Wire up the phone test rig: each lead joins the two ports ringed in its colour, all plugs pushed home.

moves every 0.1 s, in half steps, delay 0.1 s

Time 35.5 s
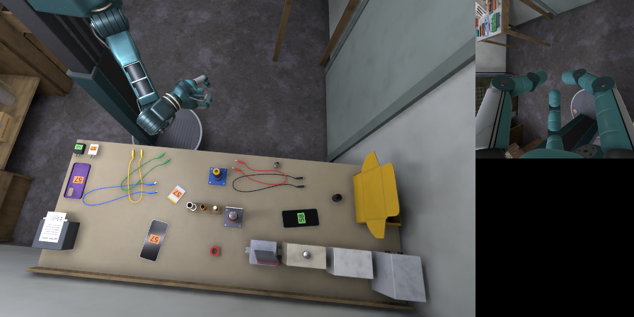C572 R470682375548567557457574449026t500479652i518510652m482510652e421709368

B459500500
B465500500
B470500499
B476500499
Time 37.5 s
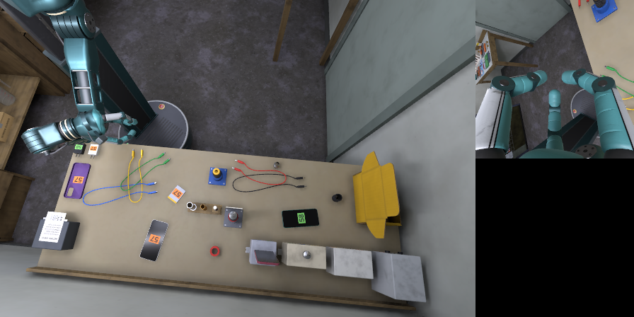C572 R407682339569567529438574474026t500479652i518510652m482510652e361709358

B500500437
B500500445
B500500455
B500500466
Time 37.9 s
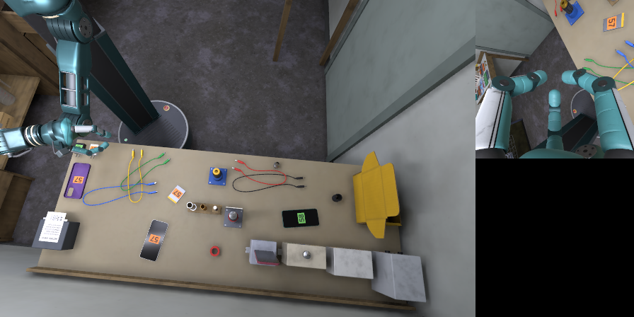C572 R388682330573567516435574486026t500479652i518510652m482510652e345709357

R502500502 B500500479
R504500502 B500500491
hold
hold
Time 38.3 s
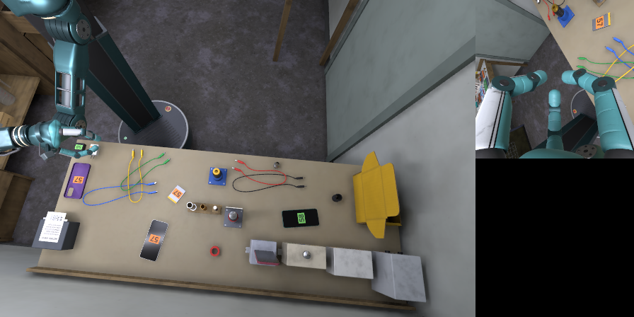C572 R382682328573567512434574489026t500479652i518510652m482510652e339709357

hold
hold
hold
R500506500e500506500
R500520500e500520500
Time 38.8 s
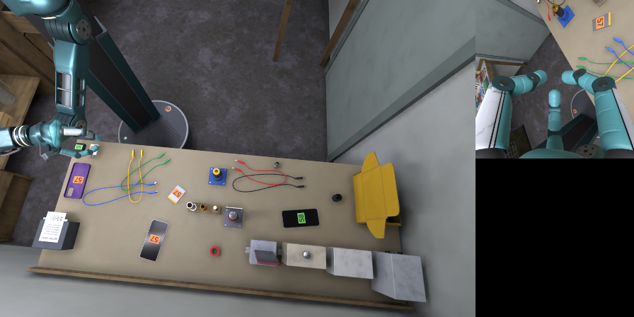C572 R383682328573567512434574489026t500479652i518510652m482510652e339709357

R500534500e500534500
R500546500e500544502
R500552500e502548504
R500548500e500546502
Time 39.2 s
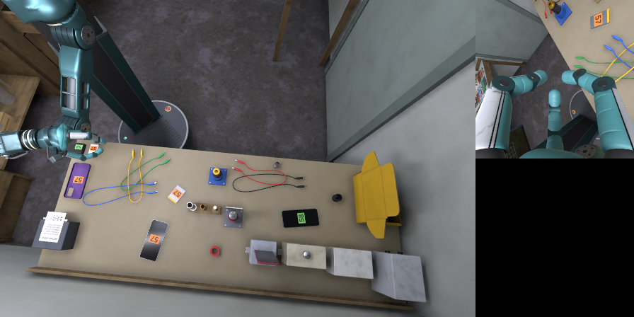C572 R383690328573567512434574489026t500479652i518510652m482510652e339716357

R500544500e500544500
R500542500e500544500
R500542500e500542500
R500540500e500540500
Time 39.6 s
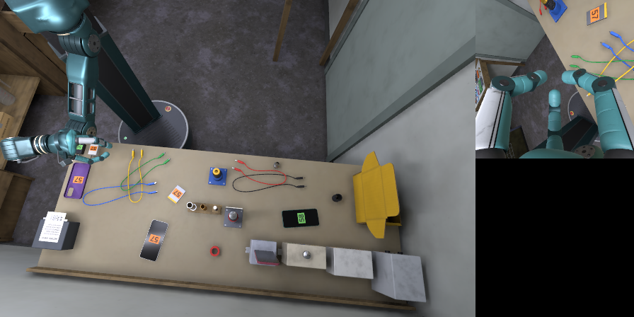C572 R383700328573567512434574489026t500479652i518510652m482510652e339726358

R500540500e500540500
R502538500e500540498
R502536500e500540498
R500530500e498534494
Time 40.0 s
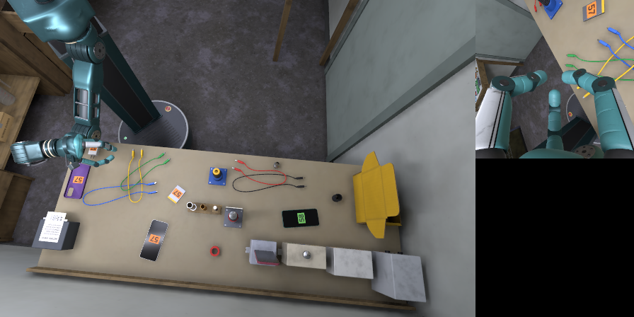C572 R383709328573567512434574489026t500479652i518510652m482510652e339735358

R500516502e498520496
hold
R500500500
hold
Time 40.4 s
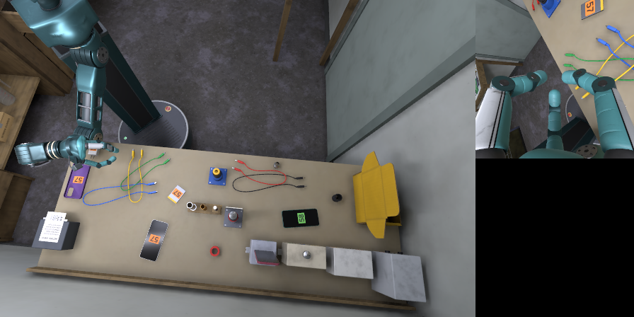C572 R383712328573567512434574489026t500479652i518510652m482510652e339739357

R500502500
hold
R502508496
R504518490
R507536478
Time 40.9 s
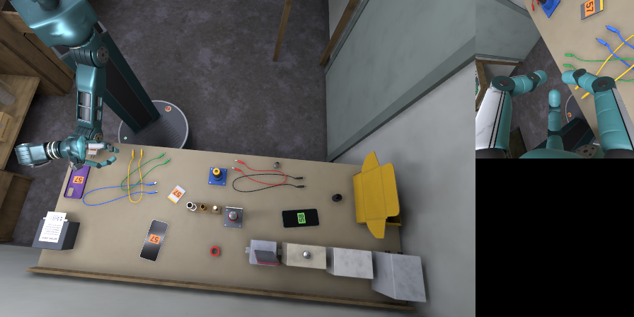C572 R383712328573567512434574489026t500479652i518510652m482510652e339740357

R513556464
R516574451
R518584445
R518588443
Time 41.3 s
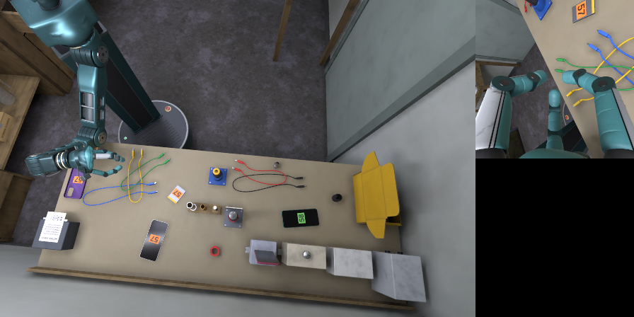C572 R385724320574567512434575489026t500479652i518510652m482510652e342743359

R518590445
R518586455
R517576469
R513560484
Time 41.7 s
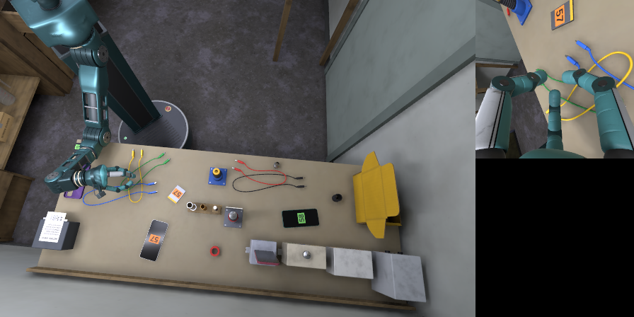C572 R389743309574566513434575489026t500479652i518510652m482510652e346744359

R510542494
R504522500
hold
hold
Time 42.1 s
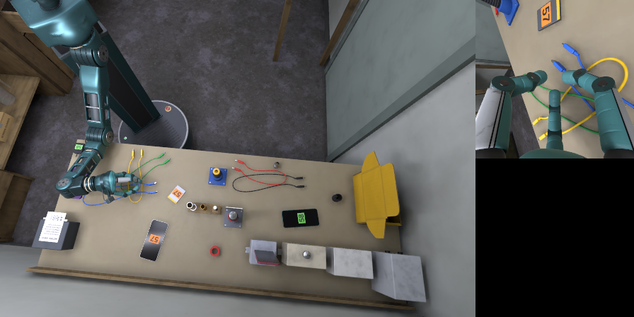C572 R392752307573567512434575489026t500479652i518510652m482510652e348746360

R500500500
hold
R502502500
R508506500500498500500
R516514501500494500500
R528524503500490500500
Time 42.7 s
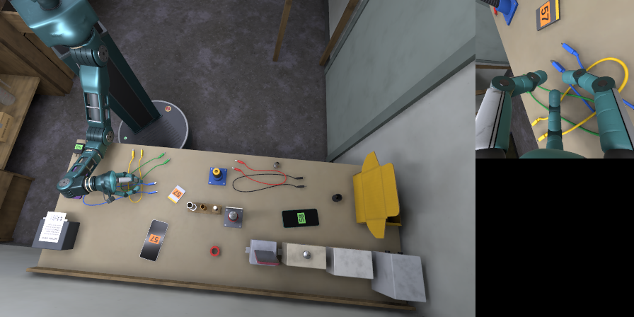C572 R392753307573567512434574489026t500479652i518510652m482510652e348746361

R536530503500488500500
R534528503500490500500
R526524501500492500500
R514520502
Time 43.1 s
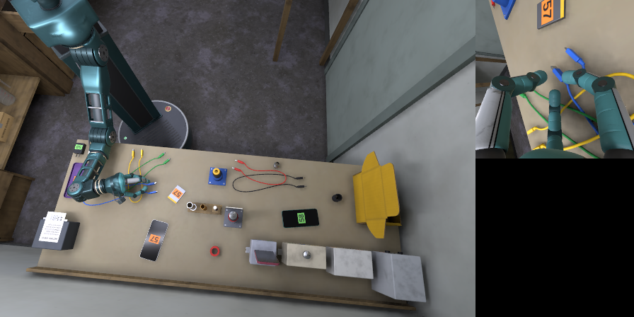C572 R399759308572567518435574484026t500479652i518510652m482510652e352745359

R506518502
R504516502
R504514500
R502510500
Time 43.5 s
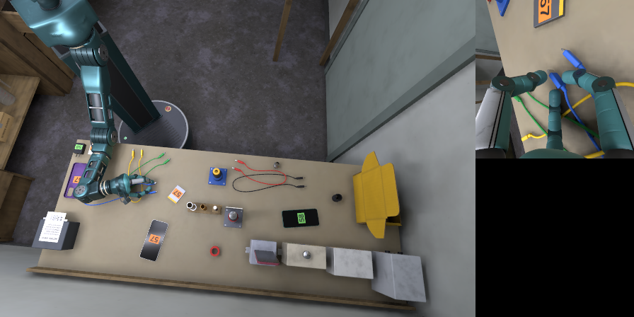C572 R401763308572567519436575483025t500479652i518510652m482510652e353745359

Ri501501501
hold
Ri502501501m498501501
Rt500503500i499499501m501499501
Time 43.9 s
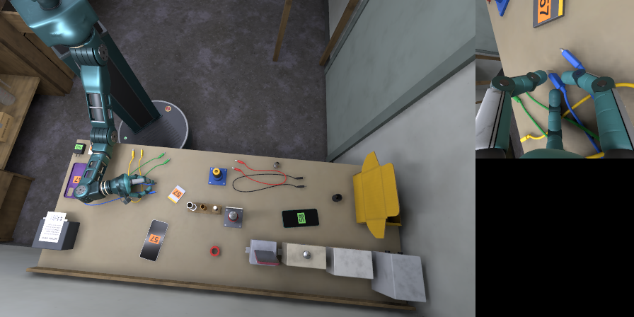C572 R401763308572567519436575483024t500479652i517510652m483510652e353745359

Rt500509500i494496501m506496501
Rt500501500i499499500m501499500
Rt500505498i494496497m506497497
Rt500507497i492495496m508495496
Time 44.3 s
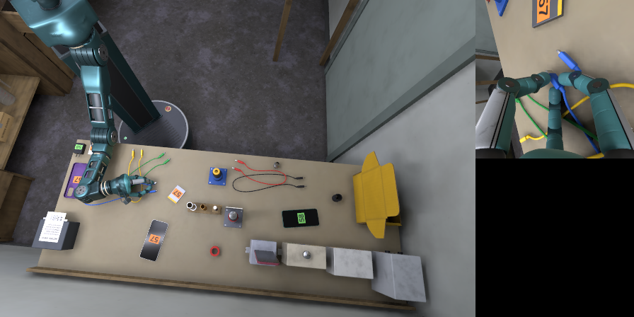C572 R401763308572567519436574483015t500483652i513507652m487508652e353745359

hold
hold
hold
R502500502
R502494502
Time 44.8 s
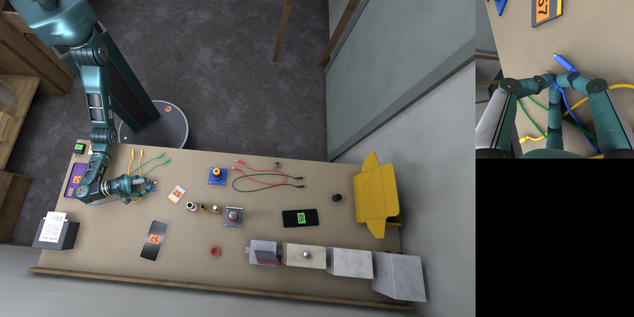C572 R401764308572567519436574483007t500488651i510506651m490506651e353746359

R502488500
R500478500
R500470500i494496497
R500472500
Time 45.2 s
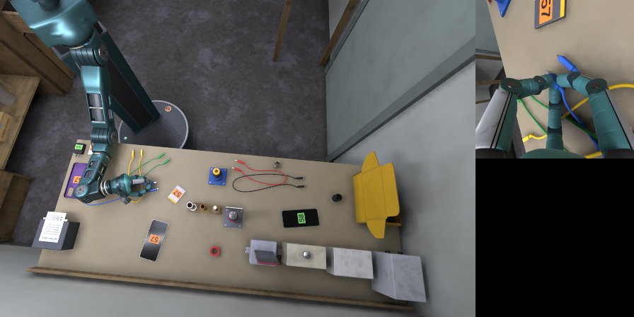C572 R401761308572567519435574483007t500489650i510506651m490506651e353745359

R500478500
R500488500
hold
hold
